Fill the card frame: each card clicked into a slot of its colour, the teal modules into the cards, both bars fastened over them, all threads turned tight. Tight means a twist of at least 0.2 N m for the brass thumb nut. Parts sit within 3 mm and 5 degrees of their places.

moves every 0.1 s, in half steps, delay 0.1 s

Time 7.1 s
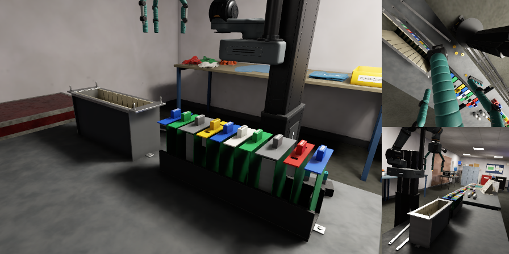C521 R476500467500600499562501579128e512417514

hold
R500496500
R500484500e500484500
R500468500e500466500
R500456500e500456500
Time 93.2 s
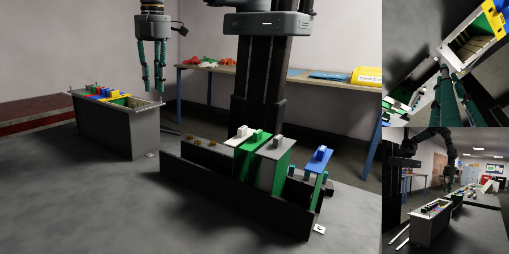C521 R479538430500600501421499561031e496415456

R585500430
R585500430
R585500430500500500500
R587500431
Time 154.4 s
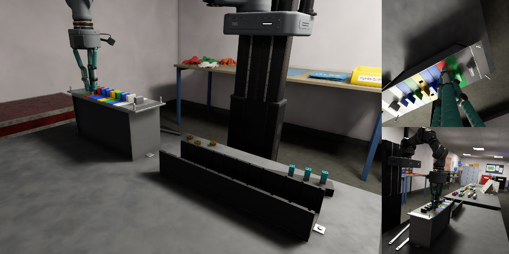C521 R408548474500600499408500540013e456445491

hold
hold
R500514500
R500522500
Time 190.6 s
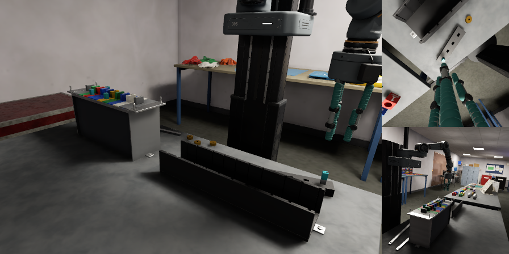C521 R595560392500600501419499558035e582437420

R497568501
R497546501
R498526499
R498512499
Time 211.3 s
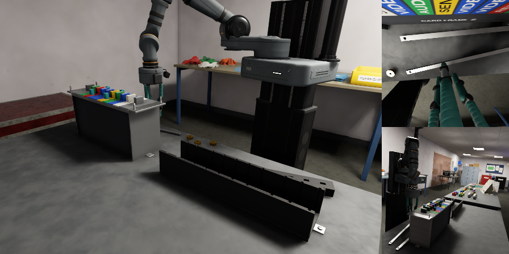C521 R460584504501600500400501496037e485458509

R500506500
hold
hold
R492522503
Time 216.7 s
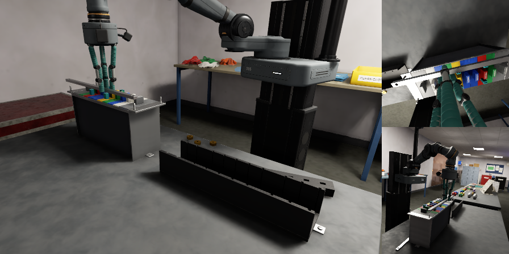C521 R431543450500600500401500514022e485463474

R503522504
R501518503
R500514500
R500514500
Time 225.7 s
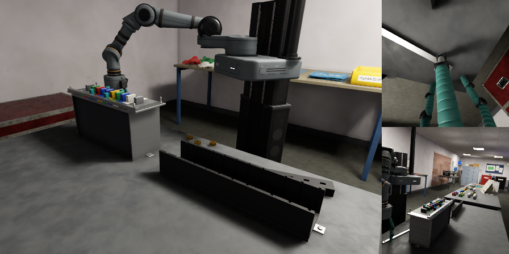C521 R408598546500600500409500458090e450483547

hold
hold
R499476497
R501452494500500500460
R509454482500508500460
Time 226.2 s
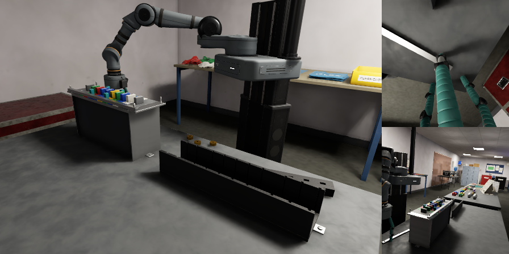C521 R408597546500600500409500458090e450482547

R519472471500516500460
R529484454500526500460
R539488443501534498460
R544490437501536498466
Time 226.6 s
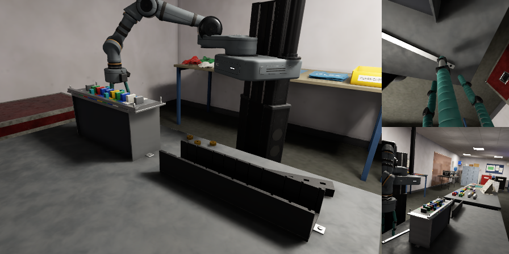C521 R412589540499600500405499469071e453473543

R545492435500536500500
R545492435500536500500
R545492435499538497500e520480459
R545492435499538497500e522484460
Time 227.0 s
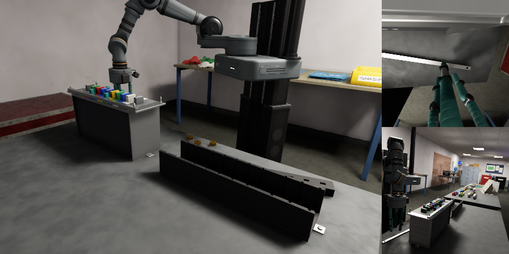C521 R422587526499600500400499496037e457466534

R544492437500536500500
R539492443500532500500
R535496452499528497500
R523496467498520499500
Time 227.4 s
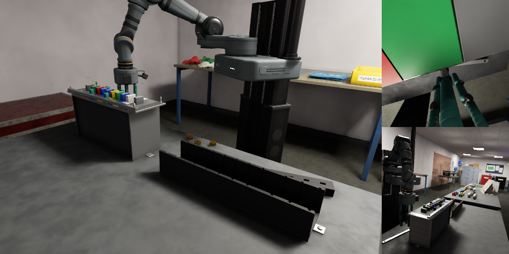C521 R432585512499600501403499523037e461462524

R515498478500512500500
R508498488
R504500493
R501500498498500499500
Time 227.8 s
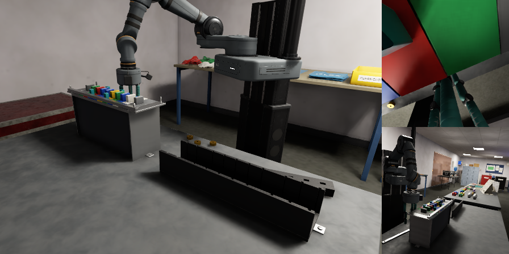C521 R436585507500600501406499533037e463461520

hold
hold
hold
R504524497500502500500
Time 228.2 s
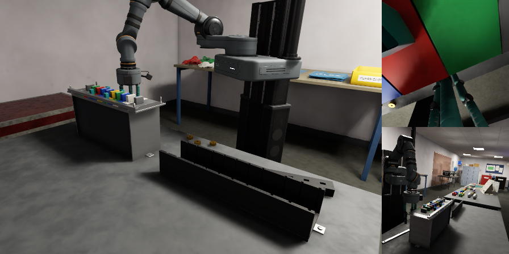C521 R436585507500600500406500533037e463461520

R506548496
R504556495
R501548498
R502532501
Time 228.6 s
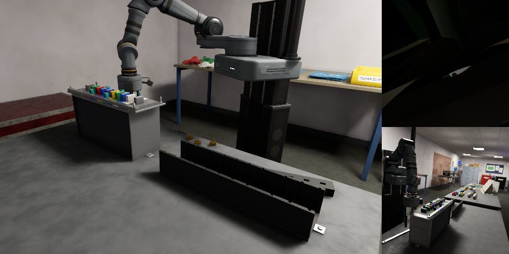C521 R436593506500600500406500534037e460467518

R502518501
R502508501
hold
hold
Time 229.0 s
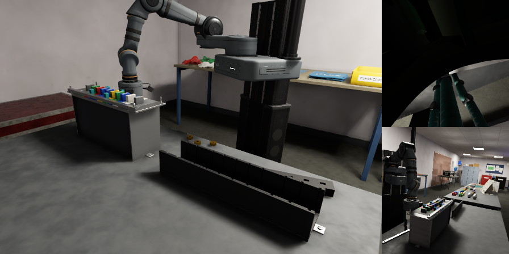C521 R437598506500600500406500534037e459471517

R500502500500500500463
hold
hold
hold
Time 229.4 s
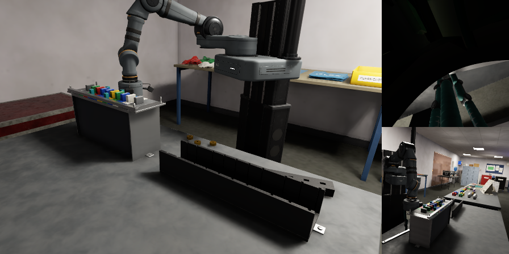C521 R437598506500600500406500534026e459471517

hold
hold
hold
hold
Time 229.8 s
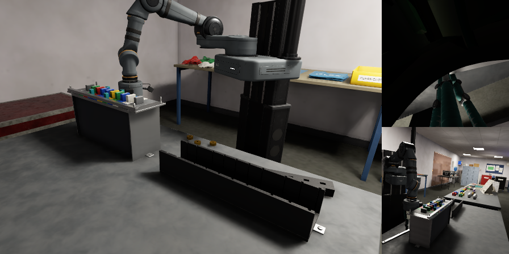C521 R437598506500600500406500534023e459471517

R500496500
R500472500
R498446499
R500420500
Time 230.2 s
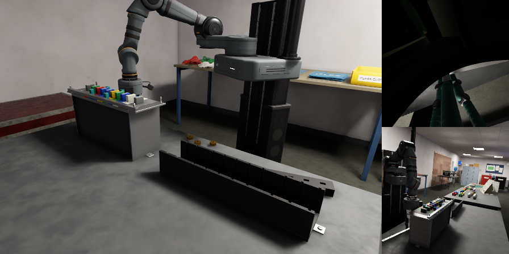C521 R437594506500600500406500534022e460469518

R500406500
R500400500
R500398500
R500400500
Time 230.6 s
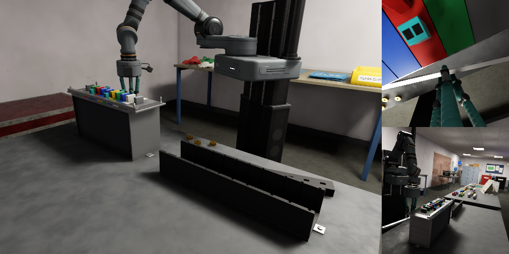C521 R437574506499600499406500534022e467454521

R498400499
R498400499
R497400496
R499406484503498499500
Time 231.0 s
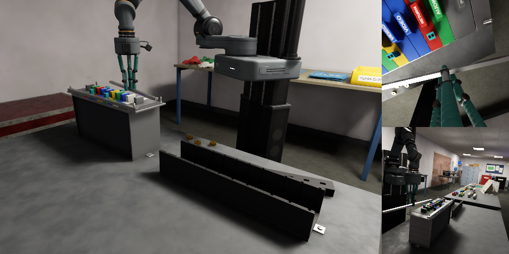C521 R437552506500600499406500534022e477441525

R497418465503492499500
R496448436501484498500
R494480412500478500500
R493500414500476500500
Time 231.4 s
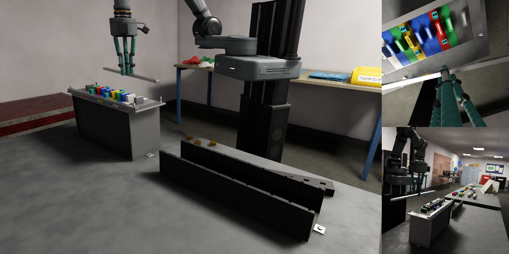C521 R436537494500600500403500524022e482437520

R496508431500480500500
R499516457499488502500
R499522479
R501520494
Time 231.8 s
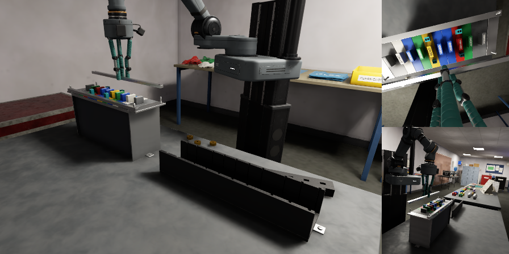C521 R436540483500600501401500514022e479440512

R501512498498500499500
R500506500
hold
hold
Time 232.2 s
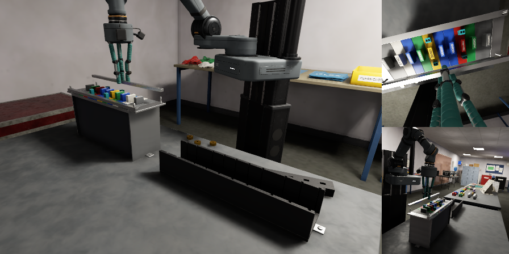C521 R436542483500600500401500514022e479440512

hold
R504510497
R506522496
R506524496
R503518499
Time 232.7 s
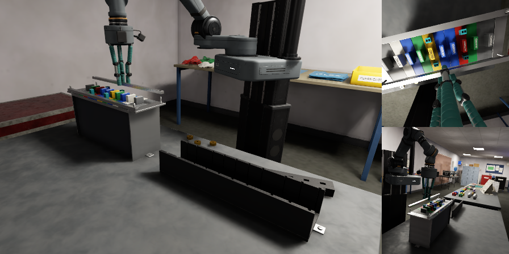C521 R437546482500600500401500514022e478442511

R502514501e496510503
R500514500
R500508500
hold
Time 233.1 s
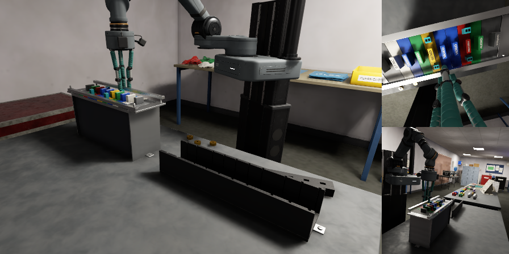C521 R437549482500600500401500514022e477443511

hold
hold
R500516500
R500530500
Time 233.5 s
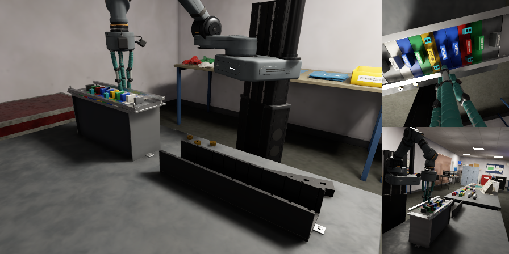C521 R437549482500600500401500514022e477443511

R500522500
hold
hold
R500504500
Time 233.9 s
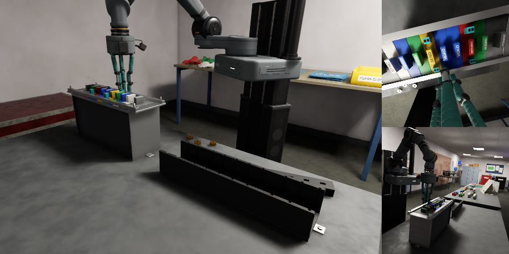C521 R437552482500600500401500514022e476445510

R500502500500500500510
R500502500500500500509
hold
hold
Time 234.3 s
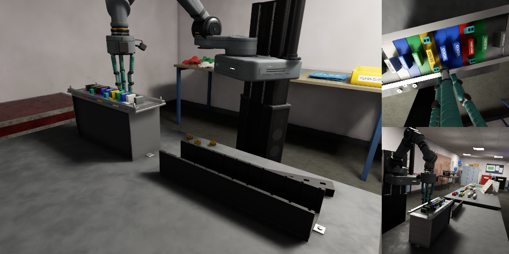C521 R437552482500600500401500514031e476444510

R498498499
R500476500
R503452499501500498511
R516446490500496500500
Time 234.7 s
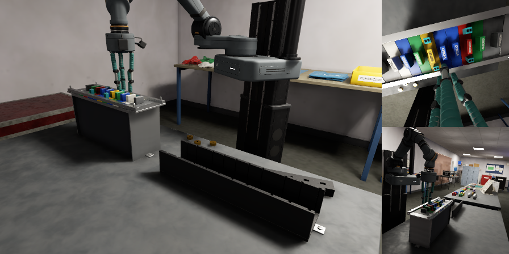C521 R437549482500600500401500514031e477444511

R534456476500488500500
R560476460503476499500
R577492447503468499500
R587498440500466500500
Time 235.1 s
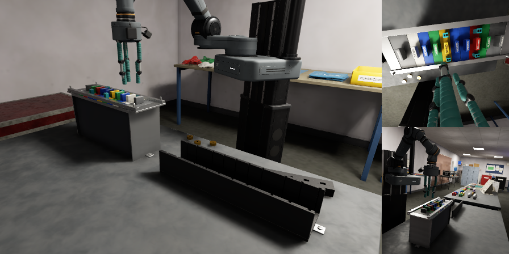C521 R447541476500600500400500501042e484438510

R592500440500464500500
R593500441501464498500
R593500438499464497500
R593500437499464497500
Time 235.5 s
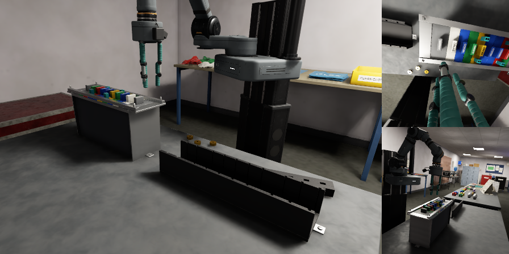C521 R470541461499600500404499471042e496434502

R594500439501464498500
R592500440501466498500
R590500439498466499500
R591500438498464499500
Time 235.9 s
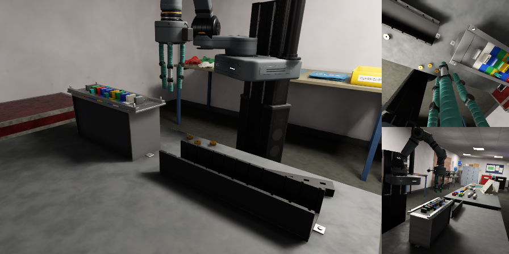C521 R488541450500600501414500450042e503434496

R593500438501464498500
R593500438501464498500
R593502438498464499500
R593502438498464499500e541516458
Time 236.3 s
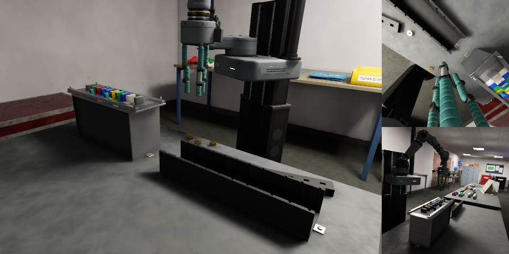C521 R511541435499600500433500425042e514435484

R593500438501464498500
R592500440501466498500
R593502438498464499500
R586504442498464499500
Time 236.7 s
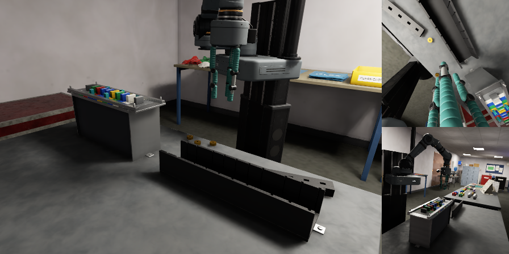C521 R532541422499600501456500410042e525439472

R577510448498466499500
R563534457498474499500
R550560467498482499500
R529586481
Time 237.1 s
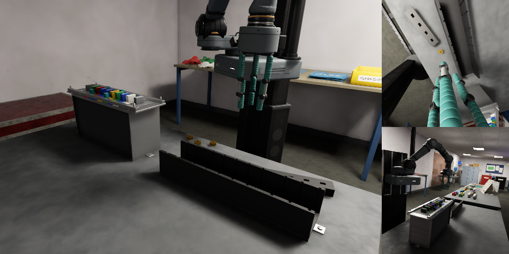C521 R545546413499600501474500403042e532443464

R512602493
R502610501499500497500
R497608501
R497598501
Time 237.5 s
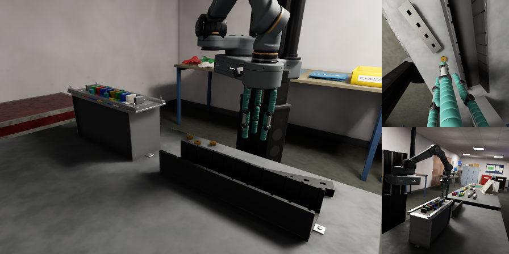C521 R548571411500600501477501403042e537458452

R497584501
R497560501
R497538501
R498518499
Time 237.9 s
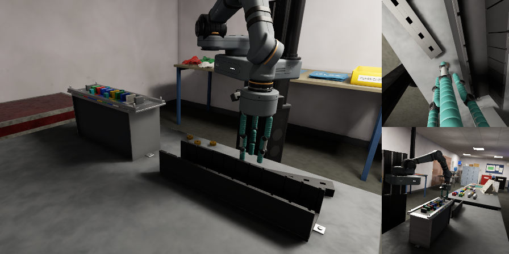C521 R548586411500600501477501403042e538467448

R500508500
hold
hold
hold
R502522501500500500494
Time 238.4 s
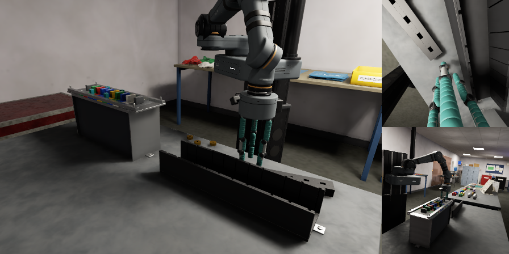C521 R548587411500600500477500403042e538468448

R504546502
R502552501
R500542500
R500524500
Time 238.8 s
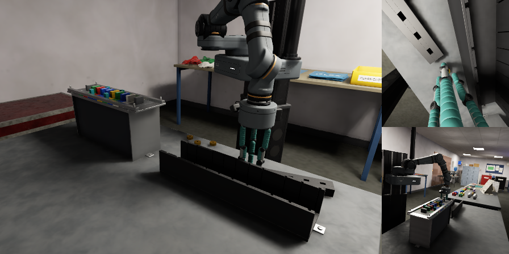C521 R549594412500600501477501403036e539473445

hold
R500500500
R500500500500500500464
hold
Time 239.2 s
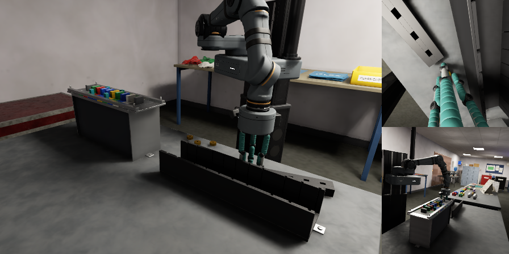C521 R549597412500600500477500403036e539476444

hold
hold
hold
hold
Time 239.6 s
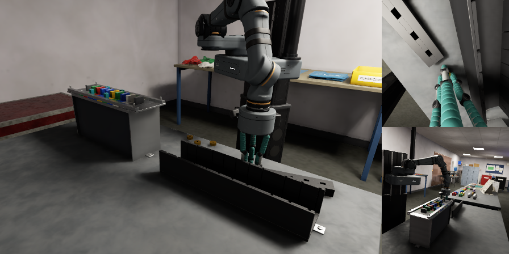C521 R549597412500600500477500403024e539476444

hold
hold
R500496500
R500476500500502500500
